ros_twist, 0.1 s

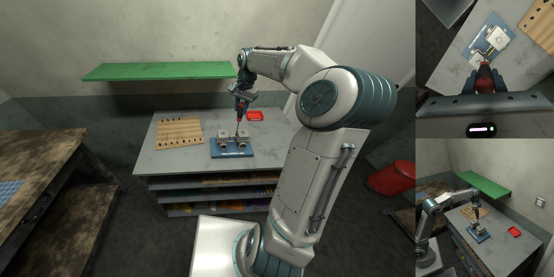R 575 79 290, 4 -3 -100, 55 84 0, 31. Camera 3 161 672, 69 9 -72, 13 -99 0

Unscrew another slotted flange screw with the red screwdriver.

twist: {linear: {x: -0.007, y: -0.016, z: 0.001}, angular: {x: 0.04, y: -0.01, z: 2.02}}
gripper: {position: 0.023}
